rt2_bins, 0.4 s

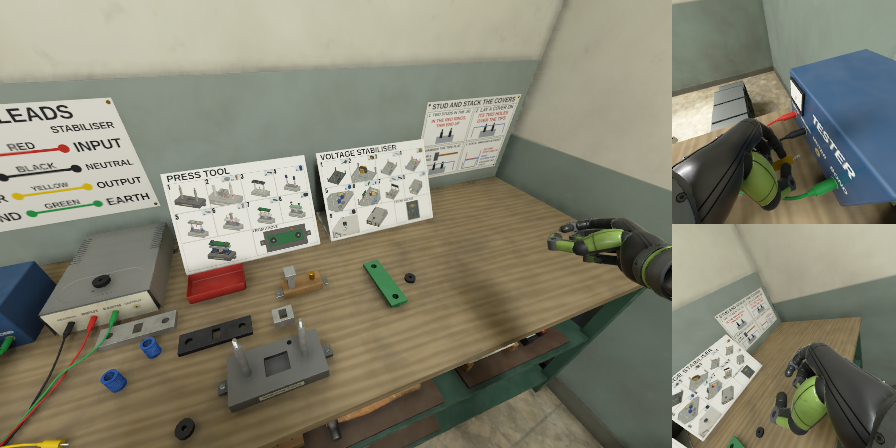R 501 -329 316, 66 57 -50, 65 -76 -1, 13, tips 17 27 106, 17 67 108, 7 43 74, -10 41 66, -22 39 60. L 302 794 35, 47 11 -88, 41 -91 10, 2, tips 19 -34 107, 18 -56 108, 7 -45 62, -10 -43 56, -22 -41 51. Base. Camera 107 9 601, 80 7 -59, 9 -100 0

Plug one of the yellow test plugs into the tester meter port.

0 128 128 128 128 128 128 221 128 128 128 128 128 128 128 128 128 128 128 128 128 128 128 128 128 127 128 129 129 254 128 128 128 128 128 128 128 128 128 128 128 128 128 128 128 128 128 128
